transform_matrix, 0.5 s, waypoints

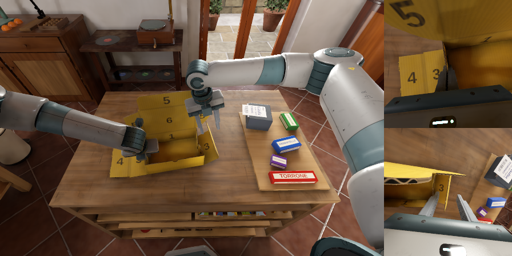R 585 -154 148, 1 -22 -98, 4 -98 22, 56. L 581 123 18, 39 1 -92, 3 -100 0, 2. Base. Head -9 49. Camera 131 -12 687, 65 -10 -75, -15 -99 0
right matrix: 0.999 0.036 0.014 0.585 0.038 -0.976 -0.216 -0.154 0.006 0.216 -0.976 0.148; gripper: 0.056
left matrix: 0.922 0.031 0.386 0.581 0.029 -1.000 0.012 0.123 0.386 0.000 -0.923 0.018; gripper: 0.002
base: 0.000 0.000 0.000
head: -0.150 0.851

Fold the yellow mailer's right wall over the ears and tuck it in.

right matrix: 0.999 0.038 -0.005 0.587 0.038 -0.982 0.184 -0.204 0.002 -0.184 -0.983 0.137; gripper: 0.012
left matrix: 0.927 0.029 0.373 0.580 0.025 -1.000 0.014 0.125 0.374 -0.004 -0.928 0.007; gripper: 0.000
head: -0.152 0.850
